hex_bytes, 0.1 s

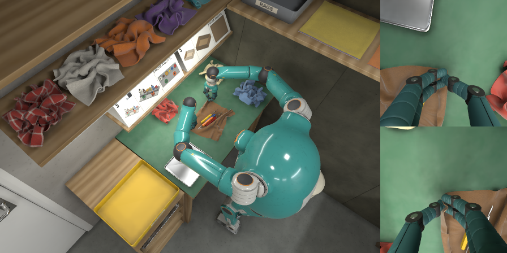R 144 1380 1033, 0 100 -1, 83 0 -56, 0, tips 0 -4 146, 12 4 147, -12 7 147. L 14 1384 822, 0 100 0, -88 0 47, 0, tips 0 3 142, 12 -1 145, -12 -2 145. Base. Camera 1422, 1 86 51, 100 -1 0

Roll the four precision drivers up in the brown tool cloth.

800800800800800800FFF8008008008008008008008008007FA7FD7F9800800800EC98008428038007C58048007BF805800800800
